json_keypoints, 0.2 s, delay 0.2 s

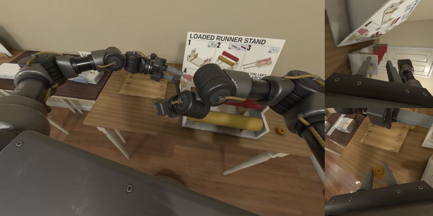R 429 136 96, 38 61 -70, 73 -66 -18, 30. L 573 96 145, 17 -95 -26, -21 -29 93, 43. Base. Camera 120 24 527, 56 18 -81, 31 -95 0
{"right": {"points": [384.2, 62.9, 180.5, 411.1, 152.0, 100.8, 447.4, 119.2, 91.9]}, "left": {"points": [552.4, 210.1, 176.6, 566.1, 86.7, 174.8, 579.1, 105.3, 115.6]}, "base": [0.0, 0.0, 0.000]}

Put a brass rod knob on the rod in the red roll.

{"right": {"points": [409.7, -28.6, 247.6, 444.9, 58.7, 172.4, 455.4, 43.9, 163.0]}, "left": {"points": [530.2, 212.9, 135.4, 558.2, 92.1, 141.8, 533.3, 100.0, 84.0]}}
